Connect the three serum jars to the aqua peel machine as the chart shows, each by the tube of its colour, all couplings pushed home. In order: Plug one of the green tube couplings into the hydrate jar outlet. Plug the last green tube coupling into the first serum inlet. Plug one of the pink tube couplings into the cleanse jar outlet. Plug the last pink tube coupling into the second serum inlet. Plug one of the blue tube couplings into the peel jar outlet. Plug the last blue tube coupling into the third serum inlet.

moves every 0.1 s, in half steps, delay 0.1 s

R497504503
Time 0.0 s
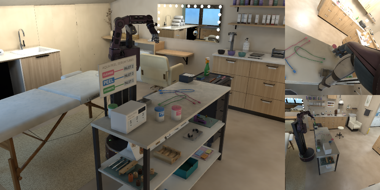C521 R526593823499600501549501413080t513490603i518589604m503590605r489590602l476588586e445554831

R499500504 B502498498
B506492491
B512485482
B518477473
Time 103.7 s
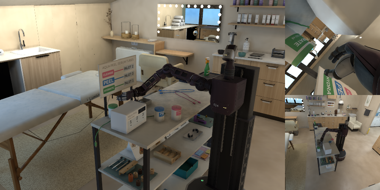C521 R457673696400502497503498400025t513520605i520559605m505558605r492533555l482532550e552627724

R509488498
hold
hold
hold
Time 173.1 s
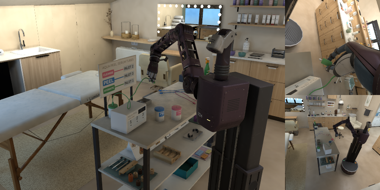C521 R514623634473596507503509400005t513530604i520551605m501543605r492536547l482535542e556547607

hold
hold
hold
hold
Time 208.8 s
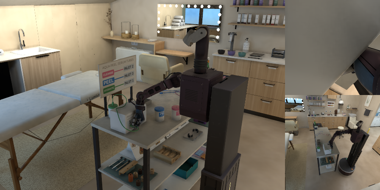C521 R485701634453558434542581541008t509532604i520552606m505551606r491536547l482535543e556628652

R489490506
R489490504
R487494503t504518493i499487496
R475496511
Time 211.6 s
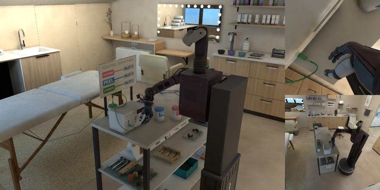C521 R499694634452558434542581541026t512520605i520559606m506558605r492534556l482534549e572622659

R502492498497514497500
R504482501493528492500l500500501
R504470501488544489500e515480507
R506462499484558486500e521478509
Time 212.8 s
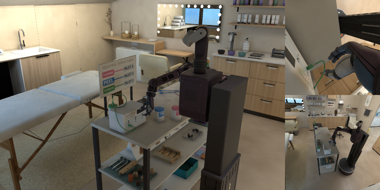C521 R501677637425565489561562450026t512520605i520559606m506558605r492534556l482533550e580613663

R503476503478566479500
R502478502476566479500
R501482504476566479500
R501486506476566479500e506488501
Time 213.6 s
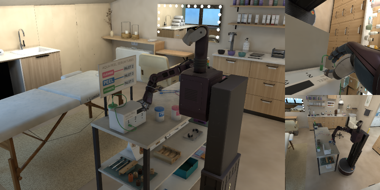C521 R502673642455587521502524403026t512520605i520559606m506558605r492534556l482533550e581609663

R502508511474560480500e502502500
R500510508479552483500
R501508506484538486500
R502504502491522492500
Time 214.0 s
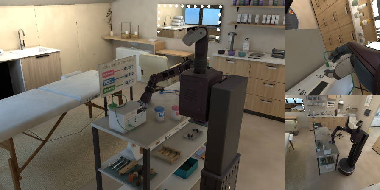C521 R503675644473594520470511405026t512520605i520559606m506558605r492534556l482533550e581609663

hold
hold
hold
B500499500
B501494498
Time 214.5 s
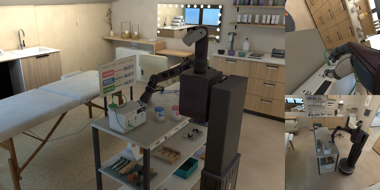C521 R503675644475595520466510407026t512520605i520559606m506558605r492534556l482533550e582609663

B503487496
R502500500 B504480494
B505474492
B506468490
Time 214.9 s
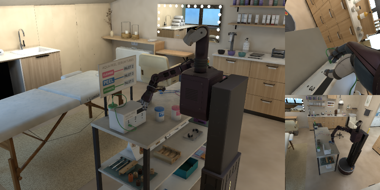C521 R507675651476595520465511407026t512520605i520559606m506558605r492534556l482533550e587609670

B508462488
B509457487
B509452485
B509449484
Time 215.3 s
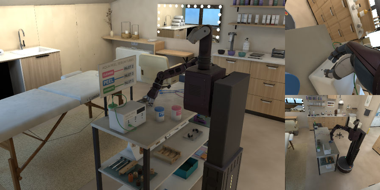C521 R521675672476595521461511409026t512520605i520559606m506558605r492534556l482533550e600609686

B510445483
B511443482
B512440481
B512439481
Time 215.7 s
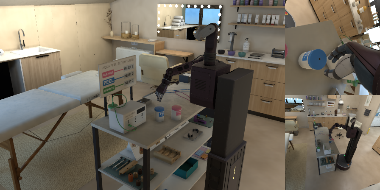C521 R537675694477595522457511410026t512520605i520559606m506558605r492534556l482533550e619609708

B511438481
B511437481
B511440482
B512440482
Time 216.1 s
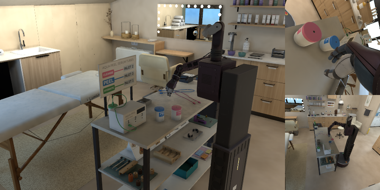C521 R558675720479595523452510413026t512520605i520559606m506558605r492534556l482533550e641609729

B511443482
B510447483
B510450484
B509455486
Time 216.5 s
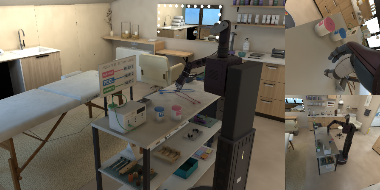C521 R578675743480595524447510416026t512520605i520559606m506558605r492534556l482533550e661609747

B508460488
B507464489
B506471491
B504477493
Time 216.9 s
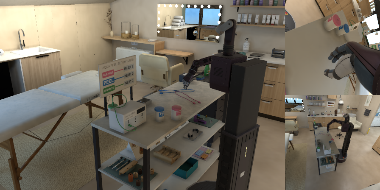C521 R593675758481595525444510418026t512520605i520559606m506558605r492534556l482533550e674609758

B503484495
B502491497
hold
hold
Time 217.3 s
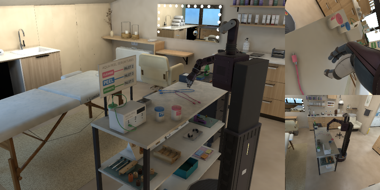C521 R599675764481595525443510418026t512520605i520559606m506558605r492534556l482533550e679609762

hold
hold
hold
hold
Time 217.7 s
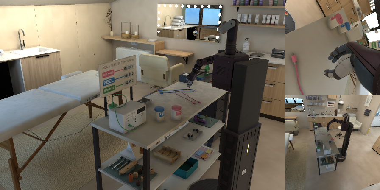C521 R598675763481595525443511418026t512520605i520559606m506558605r492534556l482533550e679609762

hold
hold
R502502498496506499500
R506506499493514496500
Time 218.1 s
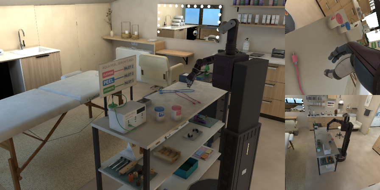C521 R598675763482595525442510419026t512520605i520559606m506558605r492534556l482533550e679609762

R510516502487528495500
R513526505481538494500
R515542507477546491500
R514554509473548490500
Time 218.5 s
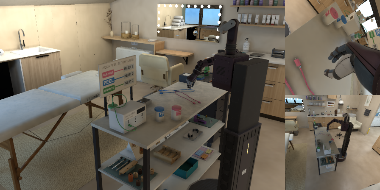C521 R601681765491598516425504434026t512520605i520559606m506558605r492534556l482533550e680611761

R512564511475546491500
R510566510479538491500
R509556506485526495500
R507540504491516496500
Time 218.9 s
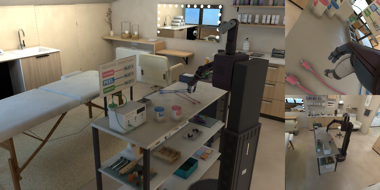C521 R604693766499600502410500456026t512520605i520559606m506558605r492534556l482533550e679618761

R504520501496508499500
hold
hold
hold
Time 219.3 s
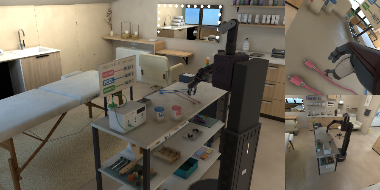C521 R604696767500600500409500459026t512520605i520559606m506558605r492534556l482533550e679620760

R502512490500502500500
R506526483500504500500
R512546474500506500500
R513556470500506500500
R509556475
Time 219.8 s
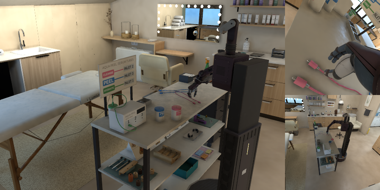C521 R606702764500600500408500462026t512520605i520559606m506558605r492534556l482533550e680623759

R505546485500502500500
R502532492
R501522496
hold
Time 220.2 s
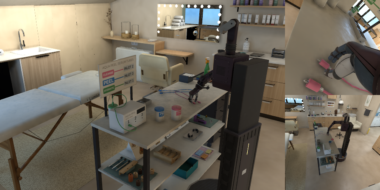C521 R607711761500600500407500463026t512520605i520559606m506558605r492534556l482533550e678628758

hold
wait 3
Rt500505499i499497499m500498499r500500499l500500499
R500500498t501509498i499495499m500496499r500500498l500500498
Rt500505500i500494500m500495500r500501500l501500500
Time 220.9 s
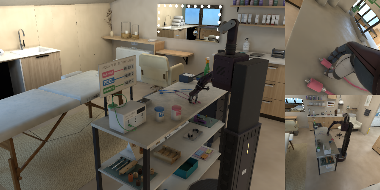C521 R607712761500600500407500463023t512522604i520557605m506557605r492534555l482533550e678628758

Rt500503500r500500501l500500501
Rt500501501i500496501m500496501r500500501
Rt500503500i500495500m500495500
Rt500504500i500494500m500495500
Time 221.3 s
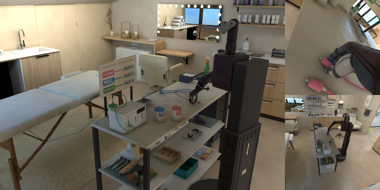C521 R607712761500600500407500463013t513526605i520552606m506552606r492534556l482533550e678628758

Rt500499500i500499499m500494500
Rm500494500
Rt500503499i499496499m500499499
Rt501510498i499494499m500499499r500500499l501500499
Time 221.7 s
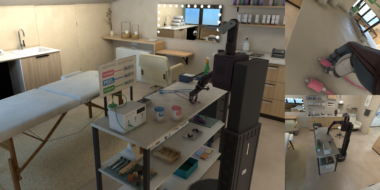C521 R607712761500600500407500463011t513524605i520550605m506547606r492534556l482533550e678628758

Rt501514496i499493498m499499498r500500497l501500498
Rt501512497m499497498
Ri499493498l501500498
Rm500496498r500500498l500500498
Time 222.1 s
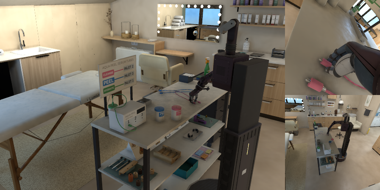C521 R607712761500600500407500463009t512527604i520549606m505548605r492534553l482533548e678628758

Rr500500498
hold
Rt502512496i498492497m500495498r500500498l500500498
Rt502519493i498489496m499492496r500500498
